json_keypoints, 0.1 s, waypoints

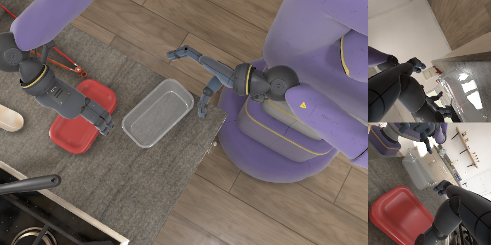R 504 -473 977, 21 8 -97, -2 100 8, 83, tips 17 -30 90, 26 113 92, 7 113 92. L 344 -309 1002, 79 -52 -32, 55 84 0, 83, tips 16 30 90, 26 -113 92, 7 -113 92. Camera 563 -186 1799, -19 -10 -98, -51 86 1
{"right": {"points": [478.9, -483.4, 1094.0, 504.7, -524.4, 972.8, 502.7, -422.1, 981.2], "thumb": [16.8, -30.5, 90.0], "index": [26.3, 112.7, 92.2], "middle": [7.2, 112.7, 92.2]}, "left": {"points": [248.9, -246.5, 1040.0, 372.3, -265.9, 1002.0, 316.2, -351.8, 1002.3], "thumb": [16.5, 30.4, 90.1], "index": [26.3, -113.0, 92.0], "middle": [7.2, -113.0, 92.0]}}

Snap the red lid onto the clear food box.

{"right": {"points": [477.6, -484.5, 1073.2, 503.3, -525.4, 952.0, 501.3, -423.2, 960.5], "thumb": [16.8, -19.3, 99.4], "index": [26.3, 100.1, 101.7], "middle": [7.2, 100.1, 101.7]}, "left": {"points": [250.0, -249.6, 1022.3, 373.3, -268.7, 984.2, 317.5, -354.8, 984.6], "thumb": [16.5, 19.5, 100.0], "index": [26.3, -100.3, 102.0], "middle": [7.2, -100.3, 102.0]}}
